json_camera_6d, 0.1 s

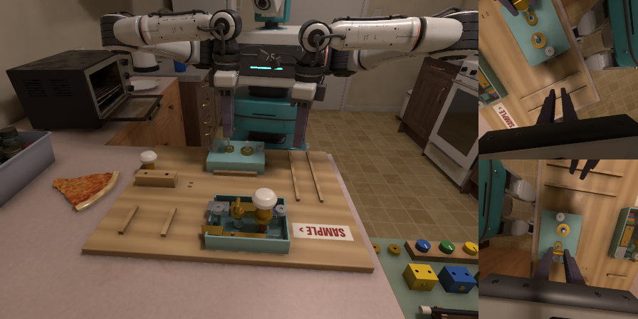R -30 -82 705, 0 85 53, -8 53 -84, 27. L 162 -49 686, 0 84 54, 37 -50 78, 15. Base. Camera 1331, 0 -85 -53
{"right": {"position": [-0.030, -0.082, 0.705], "rotation": [0.997, 0.046, -0.064, -0.079, 0.532, -0.843], "gripper": 0.027}, "left": {"position": [0.162, -0.049, 0.686], "rotation": [-0.930, -0.198, 0.309, 0.367, -0.500, 0.784], "gripper": 0.015}, "base": [0.000, 0.000, 0.000]}

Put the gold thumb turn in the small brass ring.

{"right": {"position": [-0.028, -0.081, 0.706], "rotation": [0.997, 0.043, -0.066, -0.079, 0.533, -0.842], "gripper": 0.017}, "left": {"position": [0.161, -0.049, 0.686], "rotation": [-0.931, -0.195, 0.310, 0.366, -0.501, 0.784], "gripper": 0.015}, "base": [0.000, 0.000, 0.000]}
